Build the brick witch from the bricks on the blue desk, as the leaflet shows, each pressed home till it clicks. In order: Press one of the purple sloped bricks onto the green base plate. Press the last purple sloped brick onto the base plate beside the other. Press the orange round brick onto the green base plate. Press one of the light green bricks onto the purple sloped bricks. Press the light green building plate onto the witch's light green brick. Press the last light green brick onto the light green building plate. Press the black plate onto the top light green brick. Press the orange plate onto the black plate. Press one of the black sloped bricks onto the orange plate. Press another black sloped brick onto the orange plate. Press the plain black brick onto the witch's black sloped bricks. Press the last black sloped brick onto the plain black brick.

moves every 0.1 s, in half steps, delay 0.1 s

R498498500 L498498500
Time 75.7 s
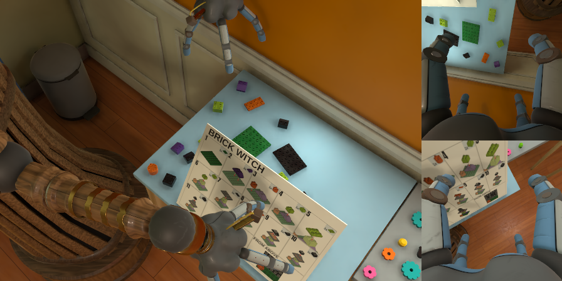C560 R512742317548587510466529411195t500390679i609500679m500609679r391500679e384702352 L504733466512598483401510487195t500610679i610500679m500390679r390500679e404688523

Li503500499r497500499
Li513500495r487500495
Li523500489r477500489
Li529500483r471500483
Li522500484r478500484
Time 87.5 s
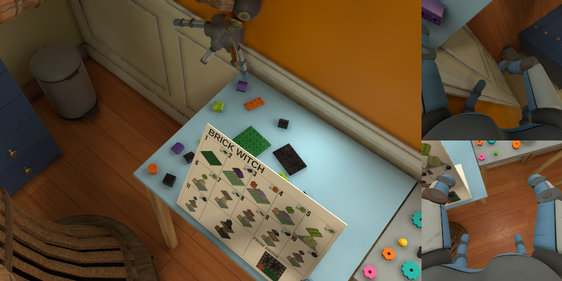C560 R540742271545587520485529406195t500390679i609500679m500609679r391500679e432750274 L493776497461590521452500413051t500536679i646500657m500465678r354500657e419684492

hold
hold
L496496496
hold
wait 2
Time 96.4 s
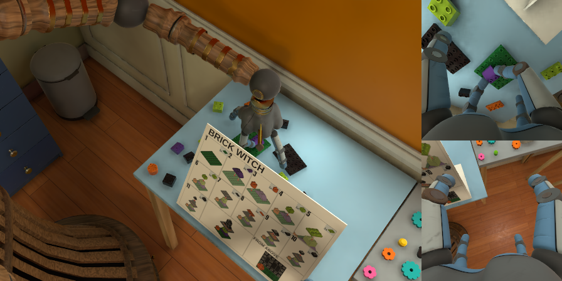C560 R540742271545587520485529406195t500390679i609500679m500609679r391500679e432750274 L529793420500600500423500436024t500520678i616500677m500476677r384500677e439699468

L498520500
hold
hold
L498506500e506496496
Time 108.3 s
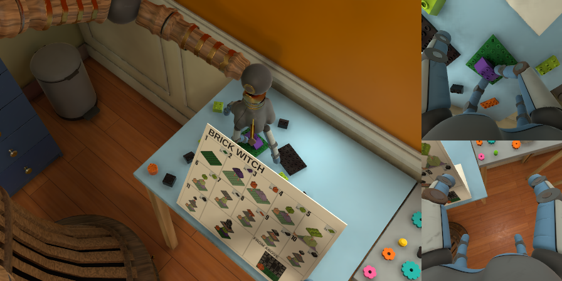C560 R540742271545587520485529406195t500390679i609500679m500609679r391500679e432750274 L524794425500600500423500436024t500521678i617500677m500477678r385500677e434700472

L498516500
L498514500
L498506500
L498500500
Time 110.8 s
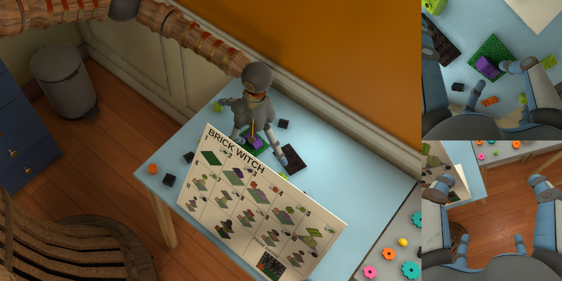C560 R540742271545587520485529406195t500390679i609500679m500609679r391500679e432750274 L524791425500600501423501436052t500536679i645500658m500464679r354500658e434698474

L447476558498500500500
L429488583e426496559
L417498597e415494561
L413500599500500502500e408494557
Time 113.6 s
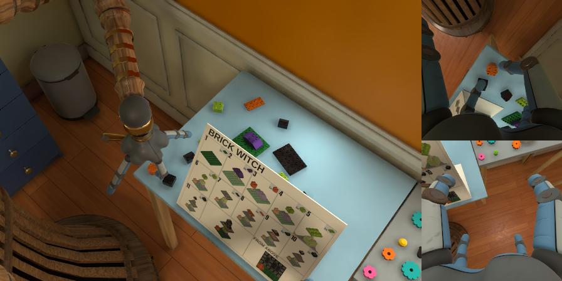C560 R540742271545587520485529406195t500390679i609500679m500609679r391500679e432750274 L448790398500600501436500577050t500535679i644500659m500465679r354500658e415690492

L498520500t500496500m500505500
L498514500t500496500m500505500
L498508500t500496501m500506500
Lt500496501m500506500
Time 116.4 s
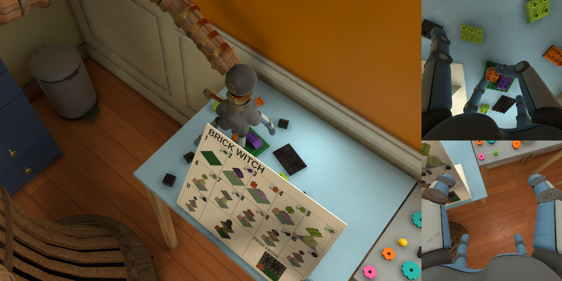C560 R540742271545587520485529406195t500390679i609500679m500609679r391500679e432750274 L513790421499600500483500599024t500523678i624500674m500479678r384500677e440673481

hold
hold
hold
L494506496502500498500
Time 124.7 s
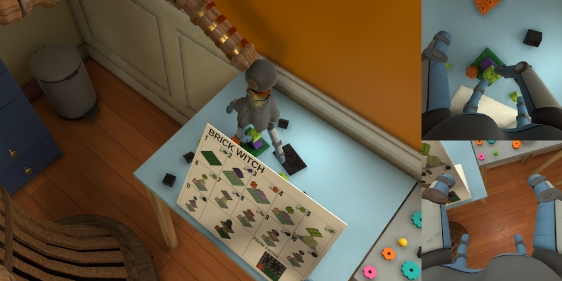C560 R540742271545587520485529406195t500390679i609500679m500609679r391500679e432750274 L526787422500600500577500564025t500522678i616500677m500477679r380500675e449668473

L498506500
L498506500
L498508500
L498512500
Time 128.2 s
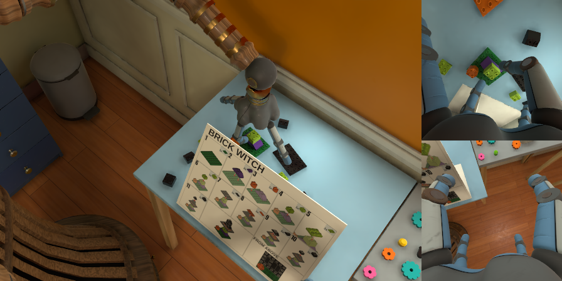C560 R540742271545587520485529406195t500390679i609500679m500609679r391500679e432750274 L526784423500600500577500564052t500536679i646500658m500464679r356500659e449666474

L498466500
L498486498
L498496498
hold
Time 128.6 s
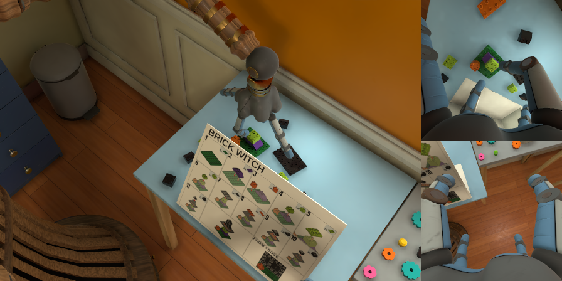C560 R540742271545587520485529406195t500390679i609500679m500609679r391500679e432750274 L526775423500600500577500564052t500536679i646500658m500464679r356500659e448660476

hold
hold
Lt500504502m500496502
Lt500521506m500479506
Lt500545507m500453506
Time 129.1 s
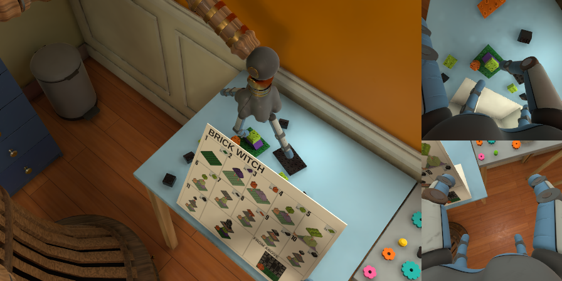C560 R540742271545587520485529406195t500390679i609500679m500609679r391500679e432750274 L526775423500600500577500564066t500543682i646500658m500458681r356500659e448660476

Lt500559500m500438499
Lt500547495m500448494
Lt500529493
Lt500514496
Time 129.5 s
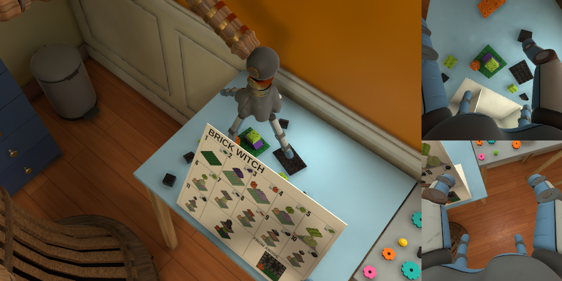C560 R540742271545587520485529406195t500390679i609500679m500609679r391500679e432750274 L526775423500600500577500564185t500602682i646500658m500397681r356500659e448660476

hold
hold
hold
L498496500t500491500m500503500r498500498
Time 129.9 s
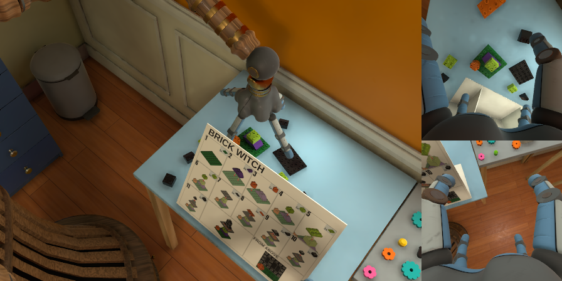C560 R540742271545587520485529406195t500390679i609500679m500609679r391500679e432750274 L526775423500600500577500564195t500612679i646500658m500391679r356500659e448660476

L498492500t500486500m500509500
L498484500m500511500
L498478500t500492499m500510499
L498472500t500494500m500510499
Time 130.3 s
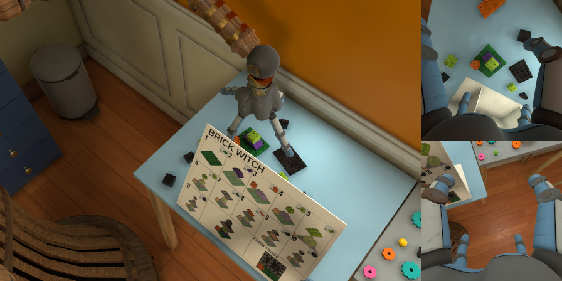C560 R540742271545587520485529406195t500390679i609500679m500609679r391500679e432750274 L526773423500600500577500564175t500597679i646500658m500403679r357500660e448659477

L494470500500496500500t500495500m500511500
L484480502500484500500t500494500m500512500e496488506
L472494502500468500500t500493500m500512500e488496512
L466506502500446500500t500493500m500512500e488504512
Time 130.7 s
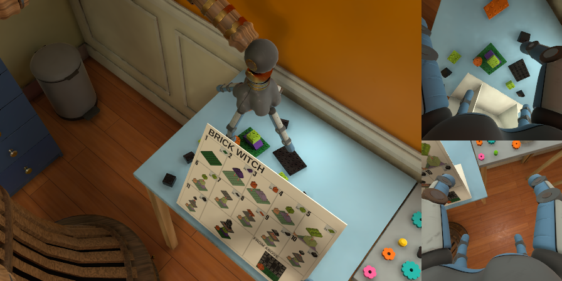C560 R540742271545587520485529406195t500390679i609500679m500609679r391500679e432750274 L523769423500600500568500573152t500589679i646500658m500417679r357500660e446656479

L464514502500430500500t500493500m500512500e486512512
L464518502500418500500t500492500m500512500e482518514
L464520500498412500500t500492500m500512500e484520512
L464520500498412500500t500492500m500512500e486522510
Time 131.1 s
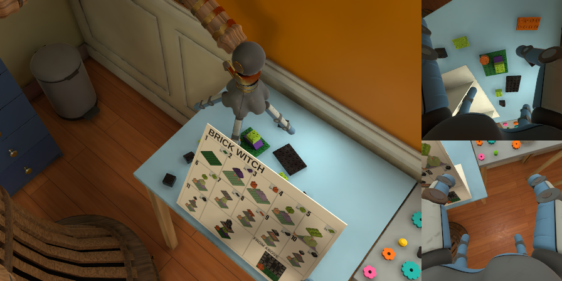C560 R540742271545587520485529406195t500390679i609500679m500609679r391500679e432750274 L516773423500600500514500599127t500579679i646500658m500432679r357500660e442658483

L466518502500412500500t500492500m500512500e482524512
L466520502500416500500t500492500m500512500e482528510
L464520502500424500500t500489500m500512500e482526510
L464520502500440500500t500488500m500512499
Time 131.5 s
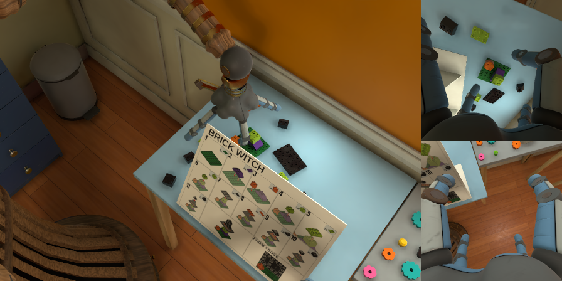C560 R540742271545587520485529406195t500390679i609500679m500609679r391500679e432750274 L509777424501600500452500588102t500568679i646500658m500446679r357500660e437663486

L466520502500458502500t500488500m500512494
L466520502500478502500t500488500m500512490
L466520502500492500500t500488500m500511488
L466520502t500488496m500505493
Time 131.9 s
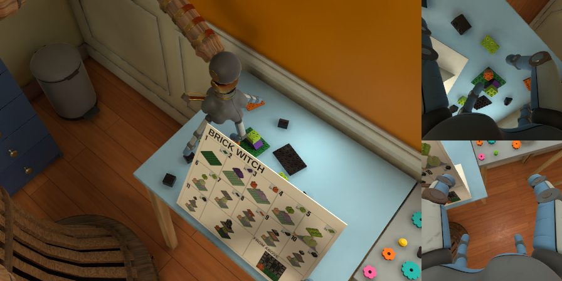C560 R540742271545587520485529406195t500390679i609500679m500609679r391500679e432750274 L501782425500600500435500576069t500552679i646500658m500462669r357500660e432667489

L466520500t500488491m500504494
L464520500t500490490e488508506
L466522502t500494493e488508506
L470524502t500495493e488516504
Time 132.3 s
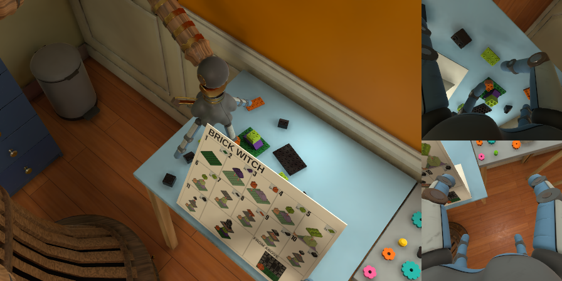C560 R540742271545587520485529406195t500390679i609500679m500609679r391500679e432750274 L494787425500600500435500576052t500538668i646500658m500466663r357500660e428669491

L472526500e490518502
L482528500t500497498m500501499e496518498
L490530500t500498502i498500501m500506497r499500499e500520494
L494526500t500500501i500500499m500499500r497500497e502516494
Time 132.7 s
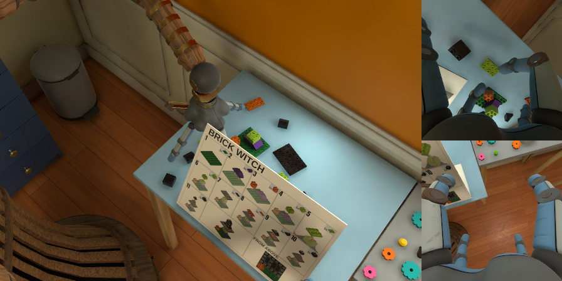C560 R540742271545587520485529406195t500390679i609500679m500609679r391500679e432750274 L490794425500600500435500576046t500534665i645500659m500468662r357500660e427673491

L498518500t500500498i501500499m500498501r496500496
L500512498
L498508498
Lr497500497
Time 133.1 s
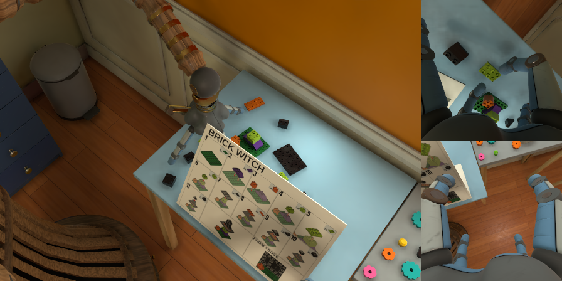C560 R540742271545587520485529406195t500390679i609500679m500609679r391500679e432750274 L490797425500600500435500576047t500534663i646500657m500467663r357500661e427675491

L498500500
hold
Lr497500497
Lt500498500m500503500r496500496
L500504500t500496500m500505500
L500512500t500496500m500505500
L500516500m500505500
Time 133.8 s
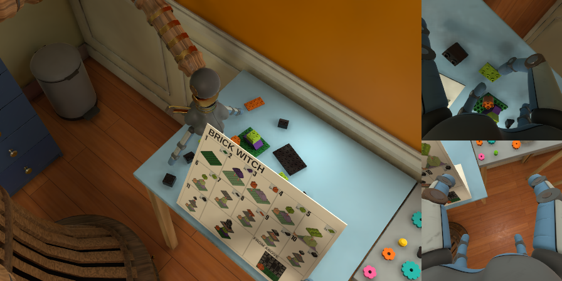C560 R540742271545587520485529406195t500390679i609500679m500609679r391500679e432750274 L491798426500600500435500576041t500531663i646500658m500470663r359500662e427676490

L500514498t500497500m500505500
L498508500t500494500m500505500
L498504500m500505500
Lt500495500m500505500
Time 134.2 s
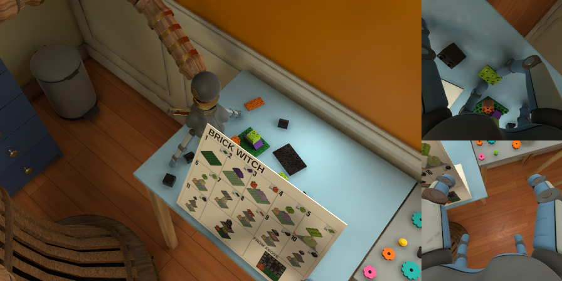C560 R540742271545587520485529406195t500390679i609500679m500609679r391500679e432750274 L491801426500600500435500576030t500525663i646500658m500476663r359500662e427678490

Lt500501500m499500500
Lt500497498i498500502m500504497r496500497
Li495500504r498500498
L498496500t500496498i494500505m500505497r499500499
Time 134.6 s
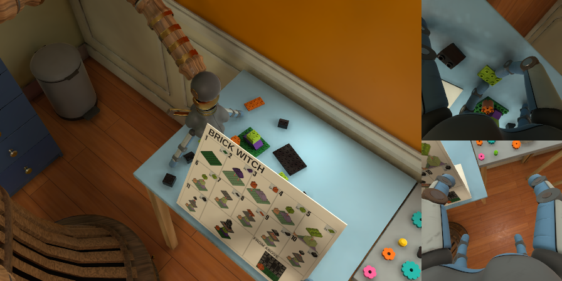C560 R540742271545587520485529406195t500390679i609500679m500609679r391500679e432750274 L491801426500600500435500576026t500523662i644500659m500478662r357500661e427678489

L498492498i495500504m500505498r501500501
L498486498i496500503r504500503
L498478500r503500502
L498456500t500497498i497500502m500505497r502500502
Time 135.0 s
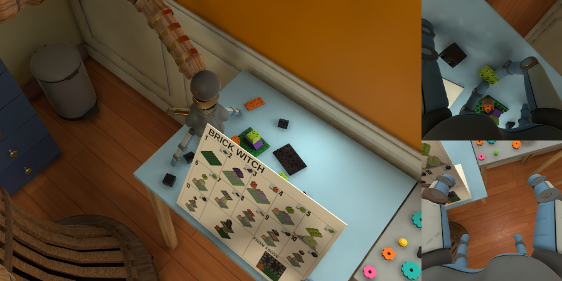C560 R540742271545587520485529406195t500390679i609500679m500609679r391500679e432750274 L491799426500600500435500576025t500523662i638500664m500478662r360500663e427677490

L504434498t500496498i497500502m500506496r504500503e504460510
L528432496i497500503m500507496e522456498
L554444494500502500500t500495497i497500503m500508495r503500502
L570468491t500494497i496500503m500509495r503500502
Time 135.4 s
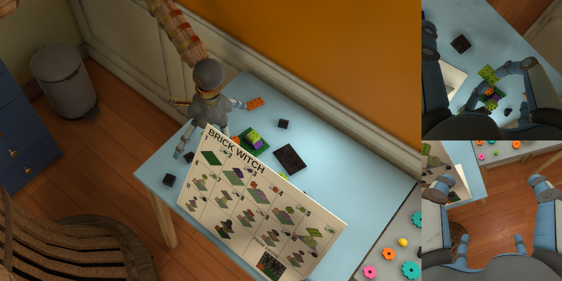C560 R540742271545587520485529406195t500390679i609500679m500609679r391500679e432750274 L497785425500600500436500577025t500523663i636500666m500478662r364500666e430668490

L570492491t500493496i500500499m500510494r504500503
L550506494t500493495i501500499r505500503
L526510498t500492495i497500501m500512493
L508506500t500492494i494500504m500513492r503500502
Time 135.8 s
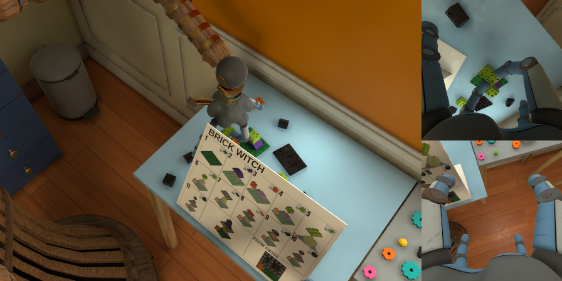C560 R540742271545587520485529406195t500390679i609500679m500609679r391500679e432750274 L508785424500600500436500577025t500523663i634500667m500478663r370500669e436670485

Lt500491494i494500504m500514491r503500502
hold
Lt500490493i497500502m500515490r504500502
Li498500501m500516489r496500496
Li493500503r496500496
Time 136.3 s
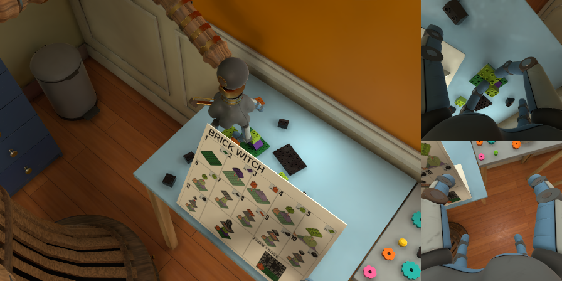C560 R540742271545587520485529406195t500390679i609500679m500609679r391500679e432750274 L509786424500600500436500577024t500522663i627500671m500478663r373500671e436670485

Li487500507r495500496
Li487500506r493500495
Li487500506r492500494
Li487500505r493500494
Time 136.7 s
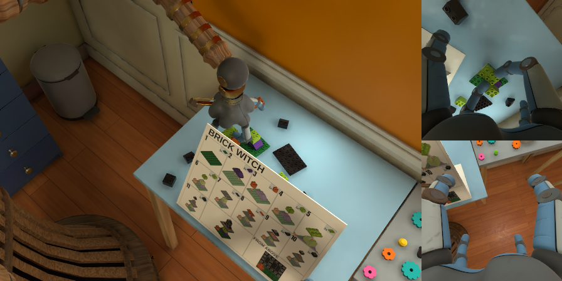C560 R540742271545587520485529406195t500390679i609500679m500609679r391500679e432750274 L508786424500600500436500577024t500523663i614500678m500478663r366500666e436670485

Li486500505r495500496
Li486500504
Li486500504
Li486500503
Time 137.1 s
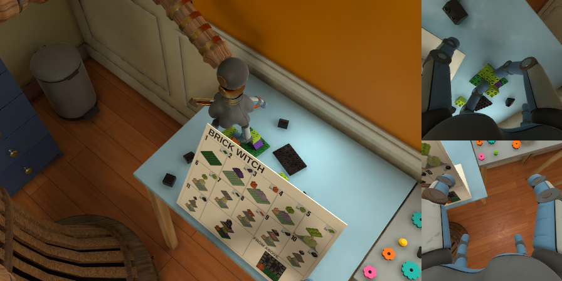C560 R540742271545587520485529406195t500390679i609500679m500609679r391500679e432750274 L509786424500600500436500577024t500523663i597500684m500478663r360500661e436670485

hold
hold
Li502500498
Li486500501
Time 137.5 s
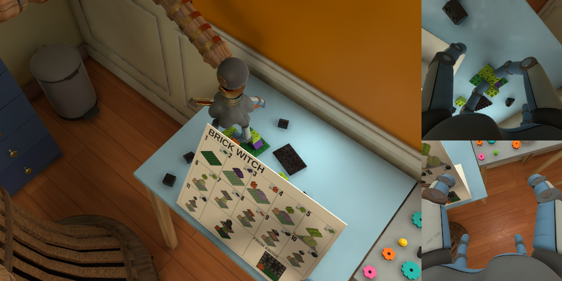C560 R540742271545587520485529406195t500390679i609500679m500609679r391500679e432750274 L509786424500600500436500577024t500523663i586500686m500478663r360500661e436670485

hold
Li486500501
Li486500500
Li486500500
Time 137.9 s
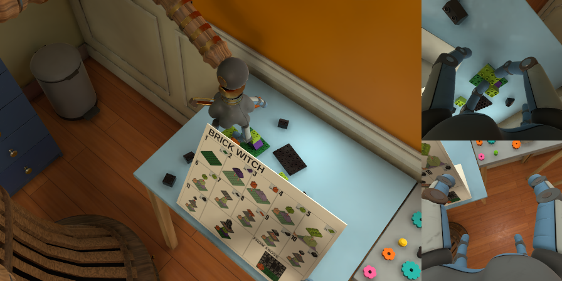C560 R540742271545587520485529406195t500390679i609500679m500609679r391500679e432750274 L509786424500600500436500577024t500523663i570500687m500478663r360500661e436670485

Li486500499
Li486500499
hold
hold
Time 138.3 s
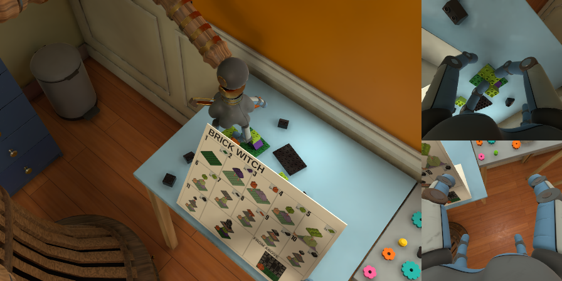C560 R540742271545587520485529406195t500390679i609500679m500609679r391500679e432750274 L509786424500600500436500577024t500523663i553500686m500478663r360500661e436670485

Li489500498
hold
Li492500498
Li495500498
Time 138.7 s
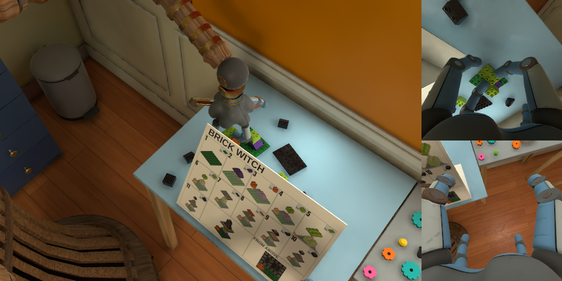C560 R540742271545587520485529406195t500390679i609500679m500609679r391500679e432750274 L509786424500600500436500577024t500523663i543500684m500478663r360500661e436670485

Li496500498
Li496500498
hold
hold
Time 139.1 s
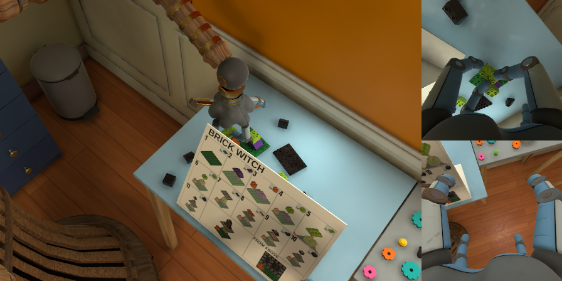C560 R540742271545587520485529406195t500390679i609500679m500609679r391500679e432750274 L509786424500600500436500577018t500519661i539500682m500481662r360500661e436670485

Li497500498
hold
Li497500498
Li496500497
Li495501497
L504492498i493501497
L514486498
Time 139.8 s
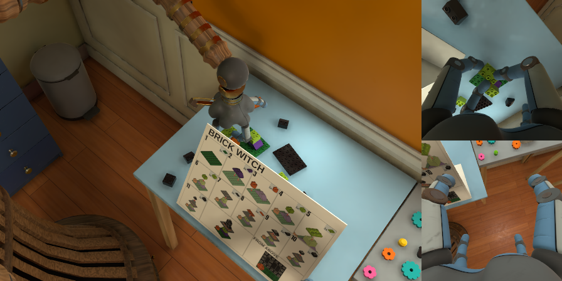C560 R540742271545587520485529406195t500390679i609500679m500609679r391500679e432750274 L509786424500600500436500577017t500518660i538500680m500482661r360500661e437670485

L536486496498502502500e528494478
L556490494496502504500e540500464
L566496491498502504500i497500499e546510454
L562502491498500502500i494500498e542516454
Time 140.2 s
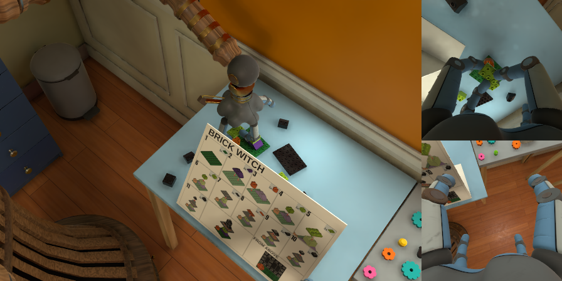C560 R540742271545587519485529406195t500390679i609500679m500609679r391500679e432750274 L516784423498600499437500577017t500519660i538500680m500482661r360500661e441669481

L542506494i491500497
L522508498t500496498i489500496
Li488500496
Lt500496497i488500495
